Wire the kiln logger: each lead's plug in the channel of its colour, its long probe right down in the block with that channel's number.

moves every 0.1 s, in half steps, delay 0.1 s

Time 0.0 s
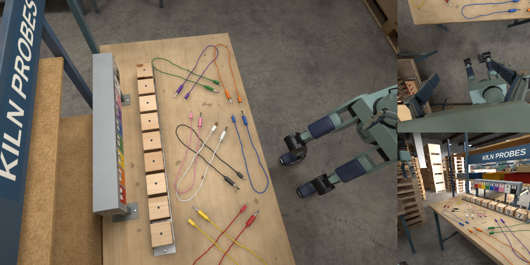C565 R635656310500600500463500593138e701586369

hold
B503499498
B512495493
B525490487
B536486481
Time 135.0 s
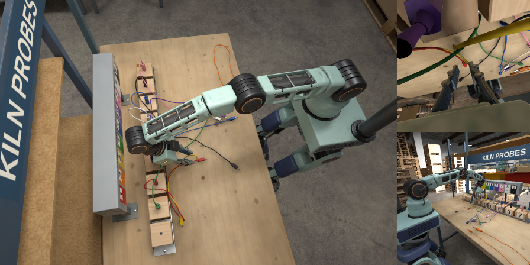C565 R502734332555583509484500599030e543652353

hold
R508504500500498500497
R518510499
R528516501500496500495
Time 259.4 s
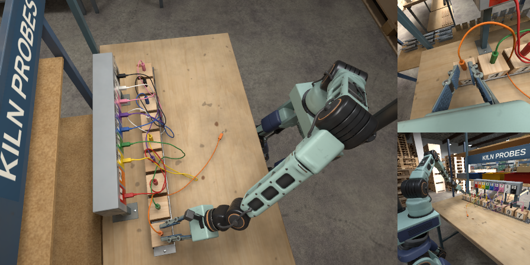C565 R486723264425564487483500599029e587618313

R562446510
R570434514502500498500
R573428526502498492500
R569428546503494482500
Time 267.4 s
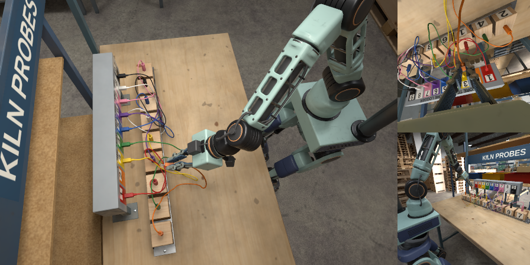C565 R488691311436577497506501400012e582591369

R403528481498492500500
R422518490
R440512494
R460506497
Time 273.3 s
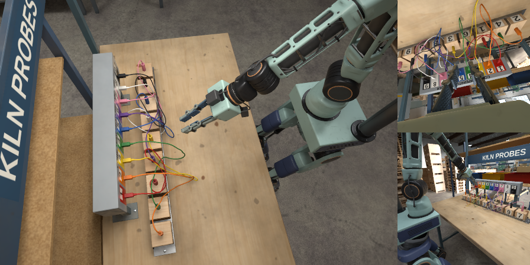C565 R501680343432572489516500401030e615578376

hold
hold
hold
hold
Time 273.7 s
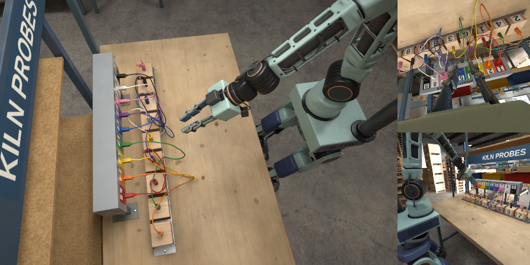C565 R501680343432572489516500401030e615578376

done
